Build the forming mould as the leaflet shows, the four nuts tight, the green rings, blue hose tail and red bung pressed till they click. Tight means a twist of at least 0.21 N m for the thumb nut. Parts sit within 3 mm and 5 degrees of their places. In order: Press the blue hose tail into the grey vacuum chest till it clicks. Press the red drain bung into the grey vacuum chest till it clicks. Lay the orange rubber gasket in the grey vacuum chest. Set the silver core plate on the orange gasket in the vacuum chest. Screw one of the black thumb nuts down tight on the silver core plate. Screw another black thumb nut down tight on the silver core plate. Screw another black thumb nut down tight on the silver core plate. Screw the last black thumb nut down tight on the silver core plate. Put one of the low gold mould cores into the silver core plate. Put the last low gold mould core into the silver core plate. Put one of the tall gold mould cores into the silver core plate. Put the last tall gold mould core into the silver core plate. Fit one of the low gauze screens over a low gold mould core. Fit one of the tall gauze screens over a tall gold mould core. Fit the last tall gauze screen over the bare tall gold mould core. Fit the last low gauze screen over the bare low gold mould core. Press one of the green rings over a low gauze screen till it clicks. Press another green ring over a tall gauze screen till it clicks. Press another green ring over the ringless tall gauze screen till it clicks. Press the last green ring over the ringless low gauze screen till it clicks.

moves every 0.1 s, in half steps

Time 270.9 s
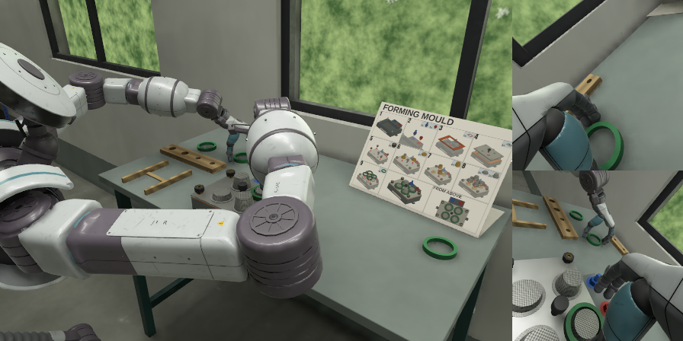C526 R502630507498600500502500600083t521506653i533609655m509609655e506589369 L484655607500600500413500451091t521498653i534386655m509386654e345587604

Lt500490500i500510500m500510500
Lt500489500i500510500m500510500
Lt500489500i500510500m500511500
Lt500494500i500502500m500502499
Lt501478499i499508500m500508499
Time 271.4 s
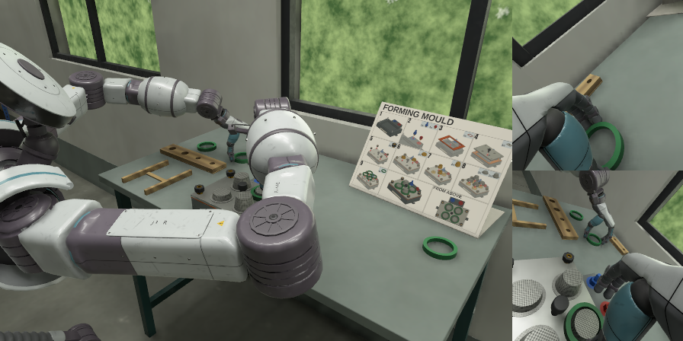C526 R502630507498600500502500600083t521506653i533609655m509609655e506589369 L484655607500600500413500451075t521492653i534396655m509396655e345587604

Lt502463495i499515499m500514497
Lt503461494i498518499m499517497
Lt503461493i498521498m499520496
hold
hold
hold
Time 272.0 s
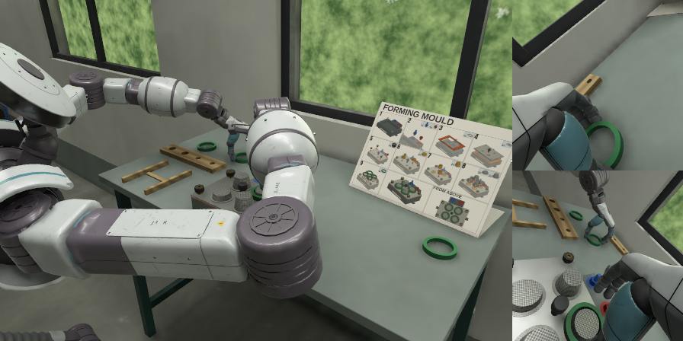C526 R502630507498600500502500600083t521506653i533609655m509609655e506589369 L484655607500600500413500451073t522488653i533395655m508395654e345587604

R521502490500502500500t500496500i500504500m500504500 L500480500
R546502479500504500500t500495500i500505500m500505500e494504479 L500458496
R576502463500506500500 L501440472500502500500
R597502453500508500500 L504436441500506500500
R615504445500512500500e488512463 L502440409500508502500e509464491
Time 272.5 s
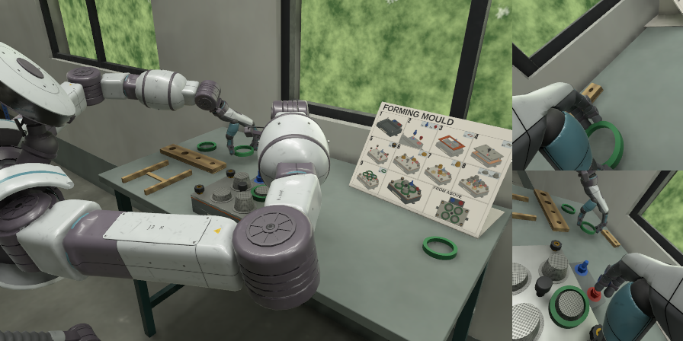C526 R516630501498600500506501600092t521502653i533614655m509614655e505591363 L483645602501600500412500452073t522488653i533395655m508395654e345582604

R620504442500514500500e488508467 L504440387500510502500e517460488
R620504442500516498500e489508473 L504446375500512500500e519462488
R620506442500518498500e490508481 L502450371498512500500e523466487
R621506444500520498500e494506485 L502456369498514500500e530466485
R620508442500520498500e497506490 L502462369498516502500e536466482
